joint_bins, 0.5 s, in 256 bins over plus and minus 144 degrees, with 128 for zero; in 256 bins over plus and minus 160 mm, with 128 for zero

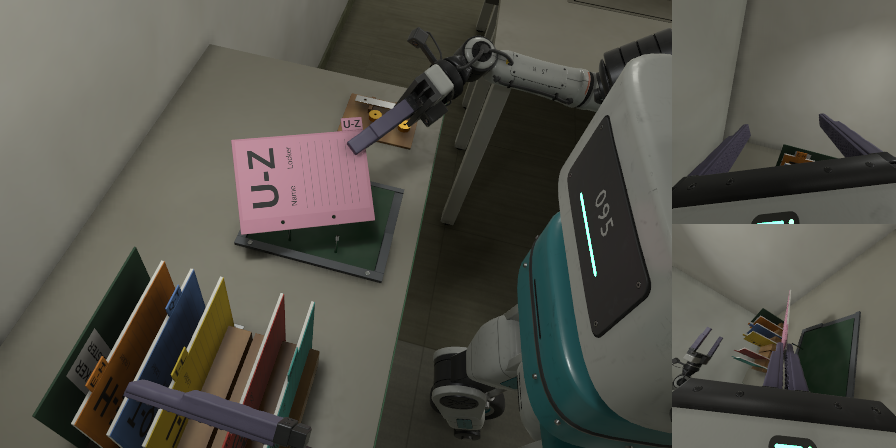R joints -38 39 34 128 -69 49 2, 390 -268 135, 67 70 -25, 16 -46 -87, 4. L joints 4 23 12 142 -152 58 33, 523 277 297, 99 -16 -4, -12 -89 44, 128. Torso joints 377. Base. Camera 379 325 735, 3 -59 -81, -99 -14 6

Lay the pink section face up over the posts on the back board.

118 104 122 131 130 120 120 1 128 128 128 128 128 128 128 255 128 128 128 128
